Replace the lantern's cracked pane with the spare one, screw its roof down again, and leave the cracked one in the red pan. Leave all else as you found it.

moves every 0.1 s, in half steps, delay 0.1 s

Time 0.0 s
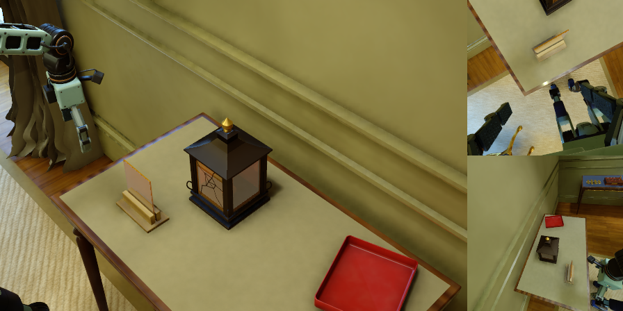C542 R397744546500600500549500413138e347641482

hold
B503498500
B512492500
B524485501
B535478501
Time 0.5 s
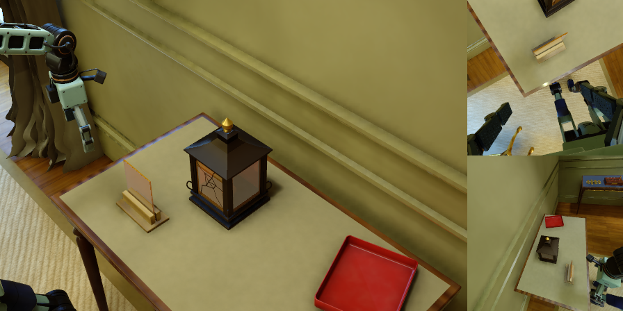C542 R402744546500600500549500413138e353641481

B543473501
B549469501
B550468501
B550468501
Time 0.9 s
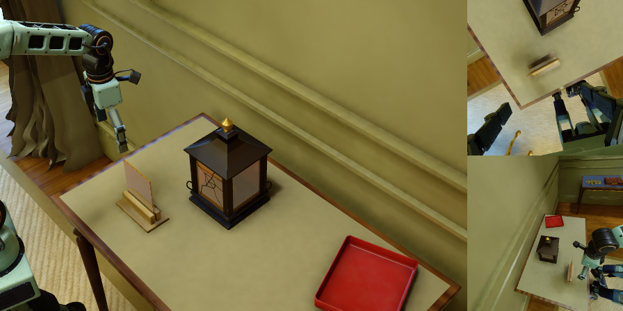C542 R423744545500600500549500413138e371641481

B546471501
B539475501
B530481501
B519488500
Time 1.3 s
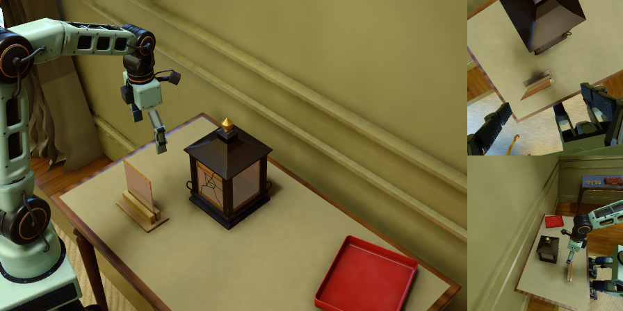C542 R446745544500600500550500413138e395641480

hold
hold
hold
hold
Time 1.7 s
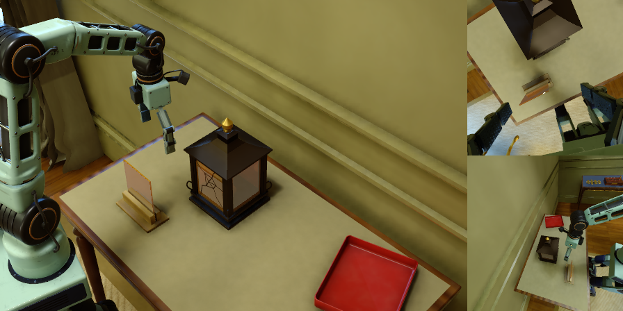C542 R449744544500600500550500413138e400641479

hold
hold
hold
R510488503500504500460
R523474506500510500460
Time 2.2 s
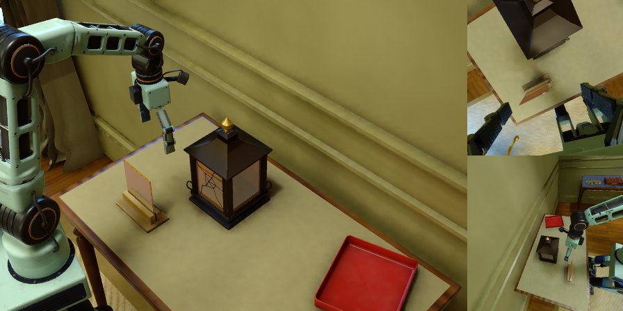C542 R450743544500600500549500413137e400641480

R544458512500516500460
R562446517500522500460
R575442521500528500460
R586444526500530500460
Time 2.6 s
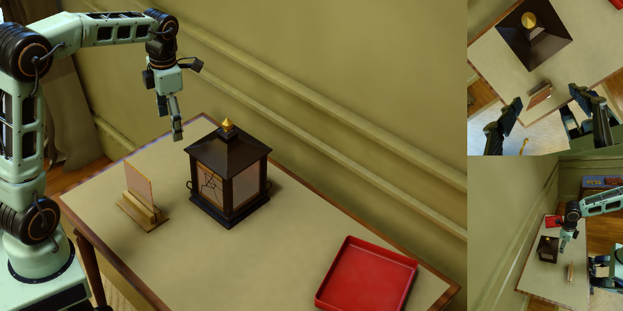C542 R460734547500600500537500407093e403642482

R592456527500530500470
R598468529500530500500
R600486528500530500500
R600506528501530498500
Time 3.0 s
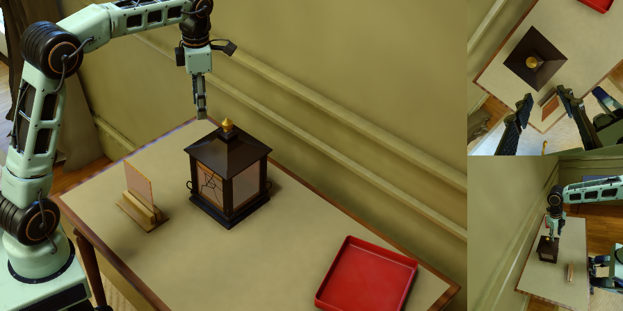C542 R480725553499600500515500401056e414648493

R592526527501528498500
R579540524501526498500
R554540515501520498500
R529532508501512498500
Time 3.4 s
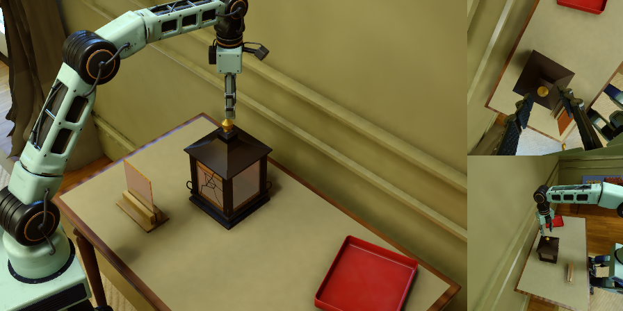C542 R499732559499600499493499400056e430661505

R512518503
R504506501502502499500
hold
hold
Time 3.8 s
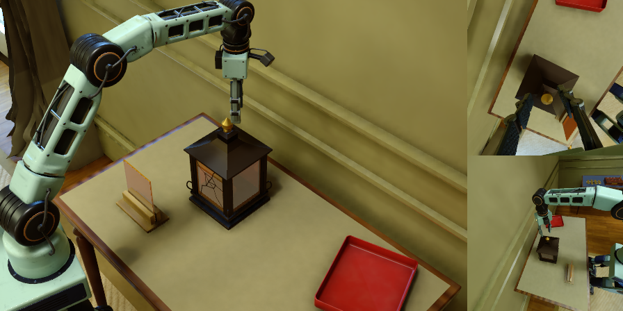C542 R501734559500600500490500400056e431662506

R499500502
hold
R496502501500500500496
R489504501
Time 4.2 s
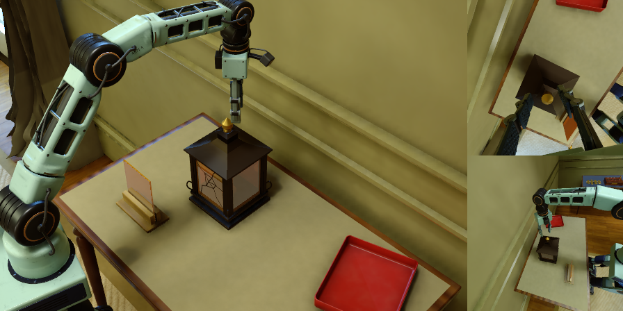C542 R501734559500600500491500400056e431662506

R481512503
R472522505
R474532505
R480538505
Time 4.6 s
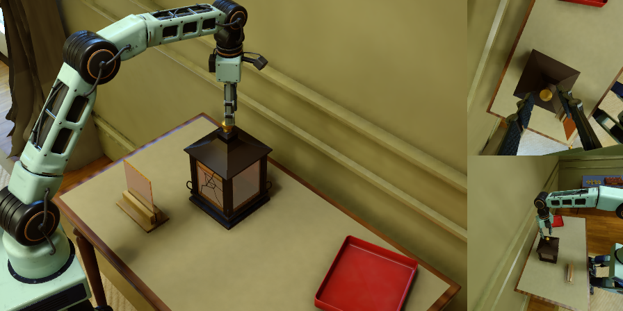C542 R496738560500600500490500400052e429660505

R489538503
R496532501
R498522499
R500514500
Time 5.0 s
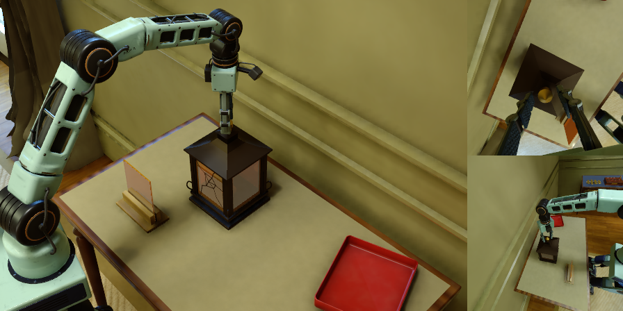C542 R494745560500600500491500400052e427659505

hold
hold
R500500500498500499467
hold
